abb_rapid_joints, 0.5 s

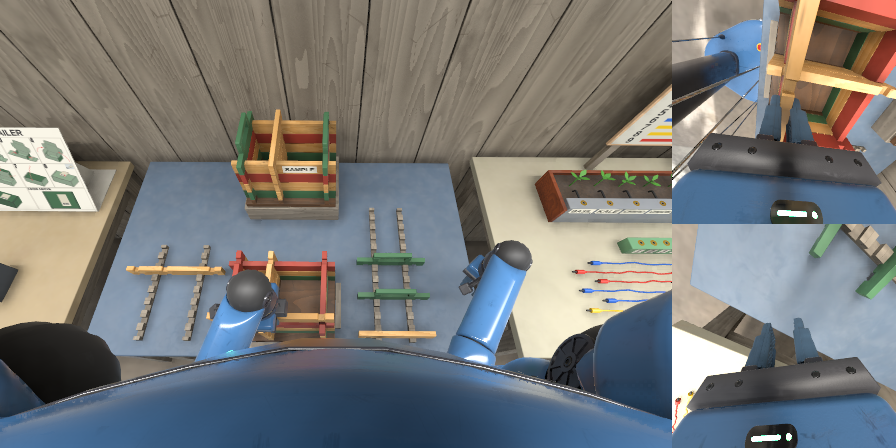R joints 33 -7 100 0 -94 16, 345 -385 117, 0 1 -100, 75 66 0, 29. L joints -22 -29 136 0 -107 -68, 240 150 221, 0 0 -100, 100 -1 0, 14. Torso joints 840. Base. Head 0 62. Camera 95 0 967, 47 0 -88, 0 -100 0
T_ROB_R: MoveAbsJ [32.7,-6.5,99.8,0.3,-93.6,15.7], vmax, fine, tool0;
T_ROB_R: g_MoveTo 28.5;
T_ROB_L: MoveAbsJ [-22.4,-28.8,135.6,-0.1,-106.7,-68.0], vmax, fine, tool0;
T_ROB_L: g_MoveTo 13.6;
Set_torso [839.9];
Set_base [0.0,0.0,0.0];
Set_head [0.1,62.0];

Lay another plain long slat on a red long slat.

T_ROB_R: MoveAbsJ [32.7,-6.5,99.7,0.1,-93.3,15.7], vmax, fine, tool0;
T_ROB_L: MoveAbsJ [-22.3,-29.1,134.3,0.0,-105.1,-68.2], vmax, fine, tool0;
T_ROB_L: g_MoveTo 0.0;
Set_base [-0.1,-0.2,0.0];
